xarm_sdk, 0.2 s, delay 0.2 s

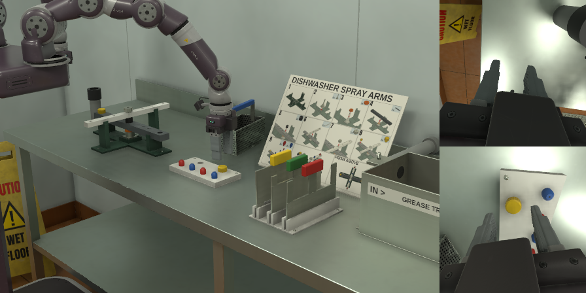R 408 -547 856, 1 0 -100, -97 -26 -1, 52. L 386 326 939, 0 0 -100, 0 -100 0, 38. Base. Camera -827 -1891 1494, 64 70 -32, 73 -68 -2
right.set_servo_cartesian([407.6, -547.5, 856.5, -179.4, -0.2, -75.1])
right.set_gripper_position(473)
left.set_servo_cartesian([386.0, 326.1, 939.2, 180.0, -0.2, 0.2])
left.set_gripper_position(340)
base.move(0.0, 0.0, 0.0)

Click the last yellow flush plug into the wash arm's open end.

right.set_servo_cartesian([407.0, -546.3, 821.0, -180.2, 0.1, -75.1])
base.move(0.1, 0.2, 0.0)
